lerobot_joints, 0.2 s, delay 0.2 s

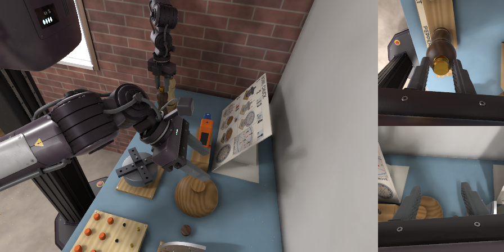R joints -2 40 -4 126 -44 -60 75, 523 -240 318, 74 0 -67, 0 -100 0, 60. L joints 98 56 -126 122 -63 -12 -143, 353 234 204, 0 1 -100, 90 -43 -1, 34. Torso joints 947. Base. Camera 481 -518 680, 1 74 -67, 100 6 8
{"right_j1.pos": -2.2, "right_j2.pos": 39.6, "right_j3.pos": -4.4, "right_j4.pos": 126.2, "right_j5.pos": -44.4, "right_j6.pos": -60.1, "right_j7.pos": 75.5, "right_grip.pos": 55, "left_j1.pos": 97.9, "left_j2.pos": 56.1, "left_j3.pos": -126.0, "left_j4.pos": 122.5, "left_j5.pos": -62.8, "left_j6.pos": -11.8, "left_j7.pos": -143.3, "left_grip.pos": 31, "t1.pos": 947.5, "forward.pos": 0.0, "left.pos": 0.0, "turn_left.pos": 0.0}

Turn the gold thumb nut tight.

{"right_j1.pos": -2.0, "right_j2.pos": 39.4, "right_j3.pos": -4.2, "right_j4.pos": 126.3, "right_j5.pos": -45.1, "right_j6.pos": -60.3, "right_j7.pos": 75.8, "right_grip.pos": 55, "left_j1.pos": 95.0, "left_j2.pos": 57.2, "left_j3.pos": -122.1, "left_j4.pos": 122.1, "left_j5.pos": -65.1, "left_j6.pos": -12.3, "left_j7.pos": -92.9, "left_grip.pos": 31, "t1.pos": 946.4, "forward.pos": -0.1, "left.pos": 0.0, "turn_left.pos": 0.0}
